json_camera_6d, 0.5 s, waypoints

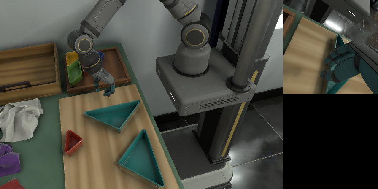R -146 -13 907, -32 63 71, 93 33 13, 18, tips 13 24 105, 20 54 106, 5 54 105. Base. Camera 1486, 0 -73 -69
{"arm": {"position": [-0.146, -0.013, 0.907], "rotation": [0.156, -0.700, 0.697, 0.934, 0.334, 0.127], "gripper": 0.018, "thumb": [0.013, 0.024, 0.105], "index": [0.020, 0.054, 0.106], "middle": [0.005, 0.054, 0.105]}, "base": [0.000, 0.000, 0.000]}

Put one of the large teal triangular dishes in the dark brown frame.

{"arm": {"position": [-0.020, 0.098, 0.791], "rotation": [-0.126, -0.686, 0.717, 0.941, 0.147, 0.306], "gripper": 0.018, "thumb": [0.013, 0.024, 0.105], "index": [0.020, 0.054, 0.106], "middle": [0.005, 0.055, 0.105]}, "base": [0.000, 0.000, 0.000]}
